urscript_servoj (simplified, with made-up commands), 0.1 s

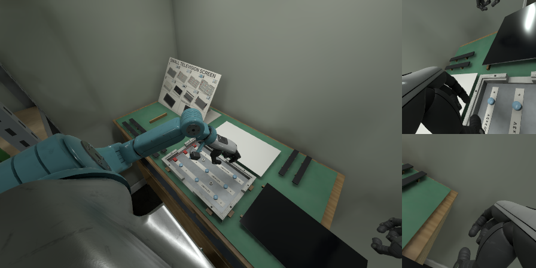R joints 66 55 -78 112 34 -58 80, 529 -210 80, 8 23 -97, 99 -13 5, 13, tips 18 28 106, 17 67 107, 6 44 75. L joints 15 45 -11 127 55 -75 -3, 421 226 95, 4 -4 -100, -76 65 -5, 15, tips 18 -27 110, 16 -69 114, 6 -43 74. Torso joints 314. Base. Head 45 43. Camera 124 58 555, 52 51 -69, 71 -71 0
right: servoj([1.1599, 0.9620, -1.3658, 1.9624, 0.5909, -1.0156, 1.4045])
right: rq_move(222)
right: set_thumb([0.018, 0.028, 0.106])
right: set_index([0.017, 0.067, 0.107])
right: set_middle([0.006, 0.044, 0.075])
left: servoj([0.2644, 0.7841, -0.2006, 2.2208, 0.9543, -1.3110, -0.0591])
left: rq_move(216)
left: set_thumb([0.018, -0.027, 0.110])
left: set_index([0.016, -0.069, 0.114])
left: set_middle([0.006, -0.043, 0.074])
set_torso([0.314])
set_base([0.000, 0.000, 0.0000])
set_head([0.7828, 0.7555])

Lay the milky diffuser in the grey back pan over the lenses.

right: rq_move(221)
right: set_thumb([0.018, 0.027, 0.107])
left: rq_move(97)
left: set_thumb([0.018, 0.007, 0.124])
left: set_index([0.015, -0.101, 0.125])
left: set_middle([0.006, -0.043, 0.075])
